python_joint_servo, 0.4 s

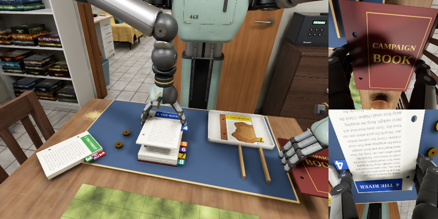R joints 99 29 -115 113 -69 -1 -96, 456 -127 96, 0 -2 -100, -3 -100 2, 126, tips 0 -75 145, 23 69 146, 0 69 146, -23 70 146. L joints 103 36 -123 78 -66 17 41, 615 293 120, 0 -4 -100, 4 100 -4, 126, tips 0 79 144, 23 -72 146, 0 -71 146, -23 -72 146. Torso joints 720. Base. Camera 1013 -24 506, -83 -15 -54, -17 99 -1
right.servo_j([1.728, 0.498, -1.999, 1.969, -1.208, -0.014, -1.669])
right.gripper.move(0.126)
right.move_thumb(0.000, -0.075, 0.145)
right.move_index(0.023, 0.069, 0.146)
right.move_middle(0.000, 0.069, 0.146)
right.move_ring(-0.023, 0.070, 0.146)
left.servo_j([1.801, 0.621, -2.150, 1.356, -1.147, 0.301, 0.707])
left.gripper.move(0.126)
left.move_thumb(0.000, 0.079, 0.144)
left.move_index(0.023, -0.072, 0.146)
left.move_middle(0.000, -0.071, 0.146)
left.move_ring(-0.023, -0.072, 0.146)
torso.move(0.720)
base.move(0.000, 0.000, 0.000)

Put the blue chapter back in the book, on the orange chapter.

right.servo_j([1.724, 0.507, -2.001, 1.984, -1.199, -0.039, -1.662])
right.gripper.move(0.112)
right.move_thumb(0.000, -0.060, 0.151)
right.move_index(0.023, 0.060, 0.148)
right.move_middle(0.000, 0.061, 0.149)
right.move_ring(-0.023, 0.062, 0.148)
left.servo_j([1.802, 0.621, -2.149, 1.357, -1.148, 0.301, 0.708])
left.gripper.move(0.117)
left.move_thumb(0.000, 0.058, 0.150)
left.move_index(0.023, -0.063, 0.149)
left.move_middle(0.000, -0.060, 0.149)
left.move_ring(-0.023, -0.062, 0.149)
